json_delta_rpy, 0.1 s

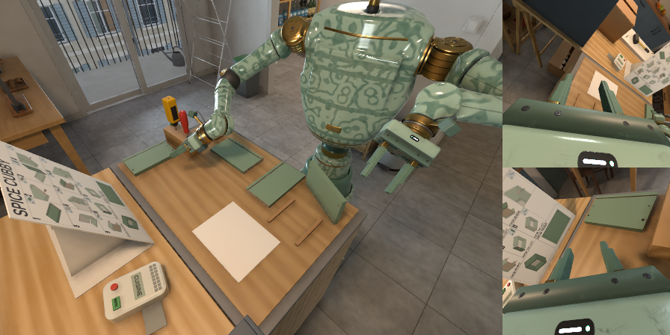R 558 -452 130, 50 -68 -53, -86 -41 -29, 50. L 537 198 325, 76 -21 -61, 1 -94 34, 50. Base. Camera 992 167 704, -61 -40 -68, -55 84 -1

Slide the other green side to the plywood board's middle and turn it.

{"right": {"position": {"x": 3.0, "y": -24.4, "z": -3.0}, "rotation": {"roll": -0.6, "pitch": 0.2, "yaw": -1.5}}}
